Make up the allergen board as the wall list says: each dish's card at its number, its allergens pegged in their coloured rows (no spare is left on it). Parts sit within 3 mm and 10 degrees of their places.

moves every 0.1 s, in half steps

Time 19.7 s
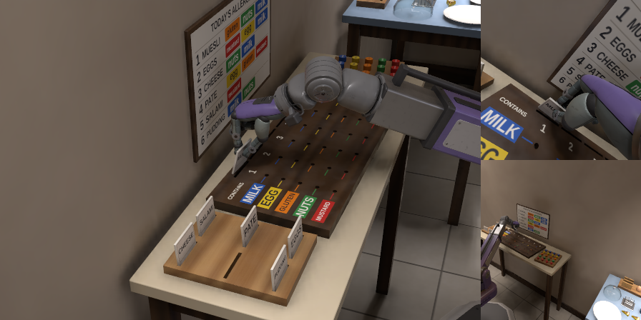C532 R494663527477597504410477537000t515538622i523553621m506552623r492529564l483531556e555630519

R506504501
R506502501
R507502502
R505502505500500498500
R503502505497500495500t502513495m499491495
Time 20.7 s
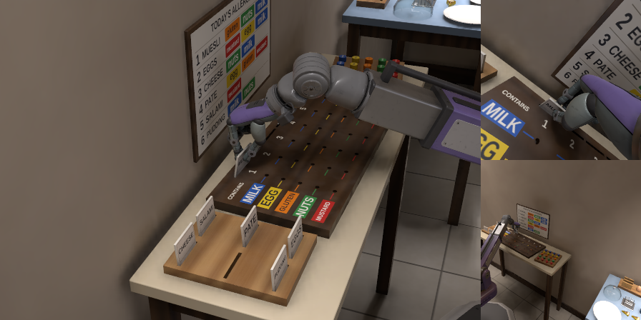C532 R494666527489599503407489535000t515538622i523553621m505552623r492529564l483531556e548628521

R494508501497500486500
hold
R500500502
hold
hold
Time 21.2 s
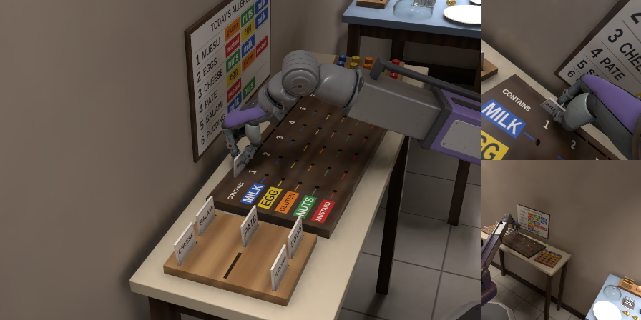C532 R493668527497600501407497535000t515538622i523553621m505552623r492529564l483531556e545628521

hold
Rt501510496i499496499m500494497
R500496502t500504499i500499500m500498499r500500499l500500501
Rt500499500i500501500m500501500r500500499l499500500
Rr499500500l501500500
R502498501t500499500m500501500r499500500l501500500
Ri500501500r501500500l501500500
R502494501t500497500i500503501m500503500r501500500
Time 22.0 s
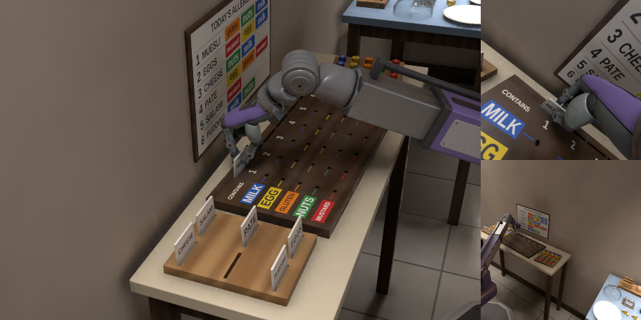C532 R493668527497600501407497536003t515536622i524555621m505554623r492529565l483531556e545627521

R502488501t500493500i500507502m500508500r500500503l500500502
R502474501t500491500i500510502m500512500r499501507l499500508
R502462500t500490500i500512501m501513500r499501505l500499509
R506456490i500509501m501510500l499500506
R512458474t500497500i500506500r500501503l500500505
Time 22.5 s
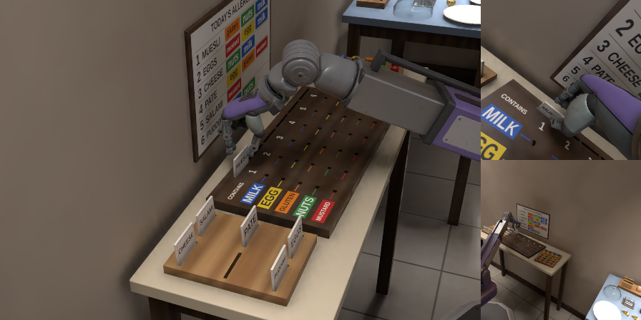C532 R493662527497600501407497536028t515525622i524568624m506568623r492530571l483531563e545622521

R524472447i500502500r500501503l500500505
R534484422
R542494401500500498500i500500499r499501503l500501502
R545496390r499501503l500501502
R547498388
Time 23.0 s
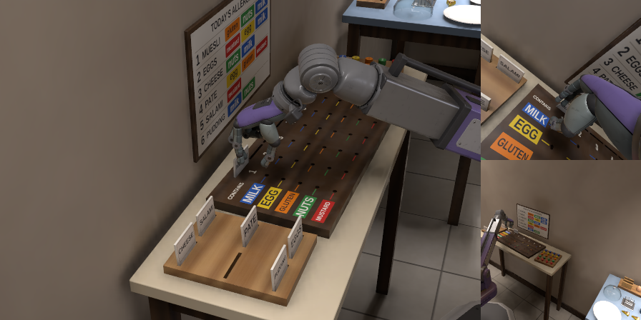C532 R500658508498600501407498536031t515524622i524570623m506571623r491531576l482531568e551619505

R547498388498500499500l500501502
R547498388l500501502
R546496386497500497500
R546498392
R543500399
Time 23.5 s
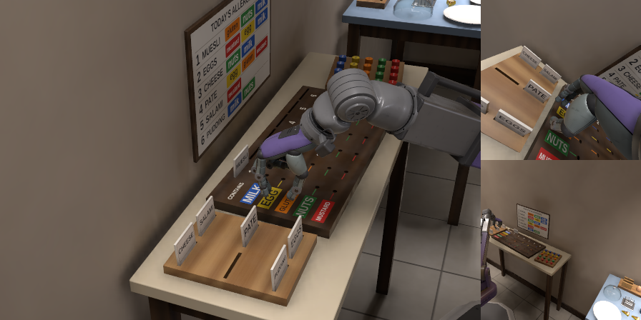C532 R510658483499600500407499536031t515524622i524570623m506571623r491532578l482532570e560619483

R535504417
R526508438
R516508463
R510508481
R504506493
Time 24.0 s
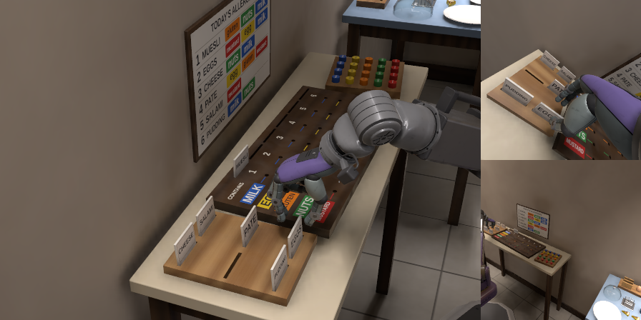C532 R517660467499600500407499536031t515524622i524570623m506571623r491532578l482532570e565621471

hold
hold
R500498502
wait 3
R500502500t500505499i500498500m500495499
R500508500500500498500t500506499i500497500m500494499
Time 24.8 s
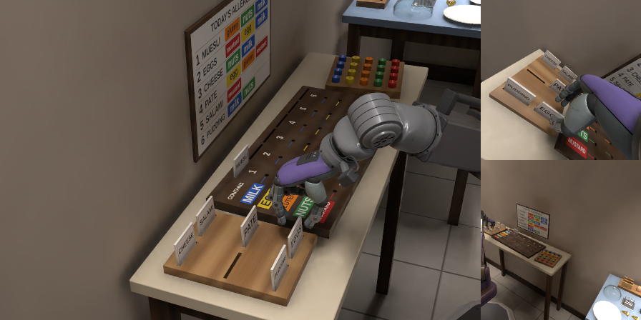C532 R517661466500600500407500536027t515527622i524569623m506569623r491532578l482532570e565621471

R500518500t500506500i500496500m500494500
R500526500t500504500i500496500m500496500
R500528500502500500500t500503500i500496500m500496500
R500524502t500504500i500496500m500495500
R500516502t500504500i500496500m500495500
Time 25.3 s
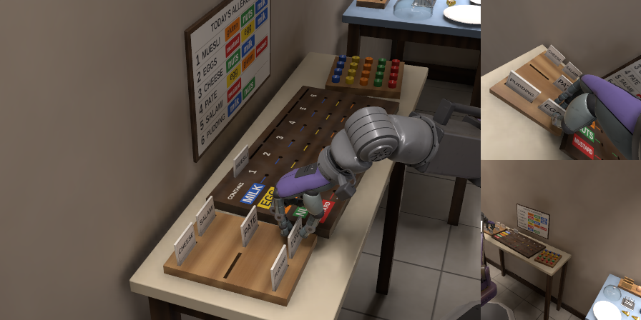C532 R517667466501600500407500536014t515533622i524563623m506561623r491532578l482532570e564626470

R500510502t500504500i500496499m500495500
Rt500504500i500496499m500495500
Rt500504500m500495500
Rt500504500i500499500m500495500
Rt500504500i500501500m500496500
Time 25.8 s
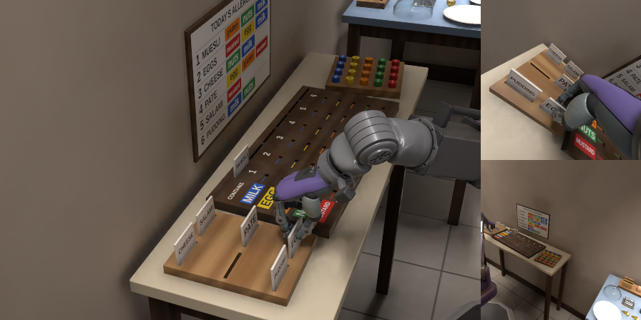C532 R517668466501600500407500536004t515538622i524559622m506554623r491532578l482532570e564627471

Rt500499500m500500499
Ri500500501m500500499
hold
hold
Ri500498500
Ri500495499
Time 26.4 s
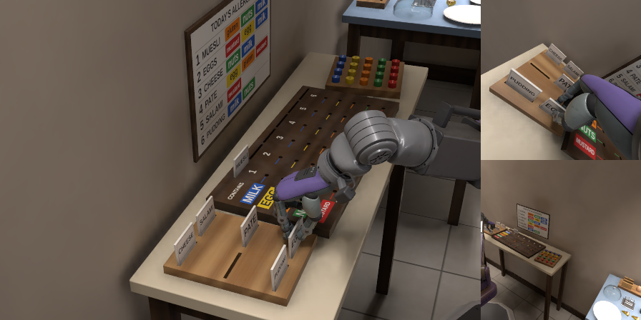C532 R517668466501600500407500536005t515536622i524559622m506555623r491532578l482532570e564627471

hold
Ri500495499
Rt500503499i500499500
Rt501508497i499498499m500497498r500499498l501500499
Rt501513495i499496498m499494497r500499496l502499496
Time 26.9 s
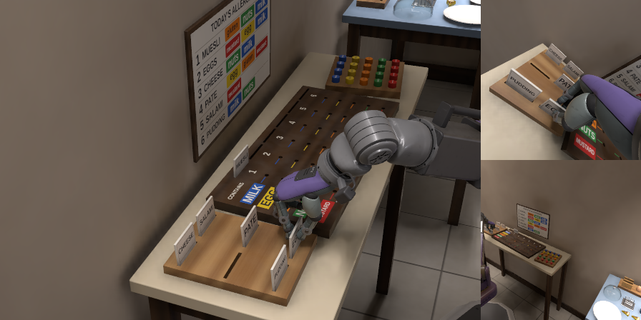C532 R517668466501600500407500536002t515538622i524555621m506554622r491532578l482532570e564627471

Rt501514495i499494498m499493497
R502496501t501512495i499494498r500499496l502500496
R502494501r500499496l502500496
R502490501r500499496l501500496
R500488502r500499496l501499496
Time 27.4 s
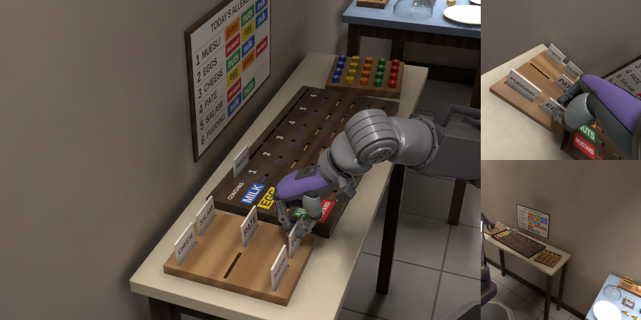C532 R517667466501600500407500536000t515539621i524554621m506554622r491530573l483531564e564626471

Rr500499496l500499496
Rr500499496
Rr500499496l500500498
Rr500500496l501501498
Rt501511496r500500496
R502496501
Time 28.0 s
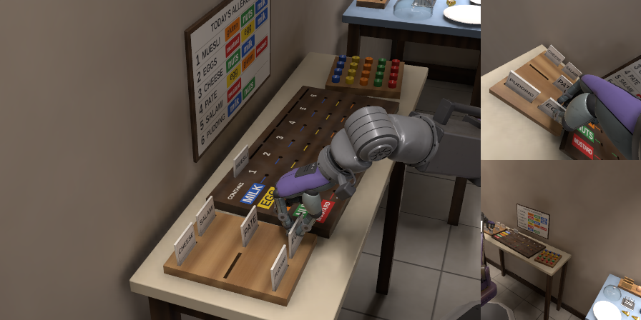C532 R517666466501600500407500536000t515539621i524554621m506553622r492529566l484531557e564626471

R502490501r500500496
R500476502
R500456500
R500442502
R501436504
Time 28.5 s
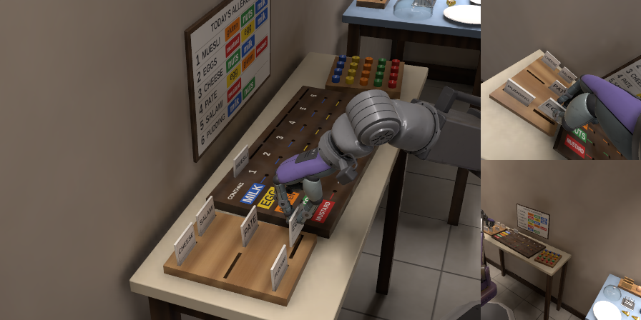C532 R517658466501600500407500536000t515539621i524554621m506553622r492529565l484531556e564620470

R498446519500500502500
R493462541501502504500
R490480568501502506500
R486492594500502510500
R481498610503500512500
